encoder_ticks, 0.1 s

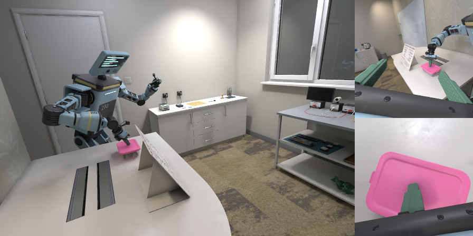R joints 96 79 -98 122 -95 46 -26, 403 -303 79, 19 40 -89, 91 -42 0, 0. L joints 56 48 4 105 -50 80 -67, 456 276 423, 13 -99 -7, -92 -9 -39, 110. Torso joints 425. Base. Camera 991 -1345 580, -19 94 -29, 98 18 -8
3143,2947,939,3430,965,2567,1756,0,2685,2595,2098,3238,1476,2954,1287,110,425,0,0,2048

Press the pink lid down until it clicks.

3127,2931,927,3406,961,2551,1748,0,2694,2594,2090,3233,1473,2954,1289,110,424,0,0,2048
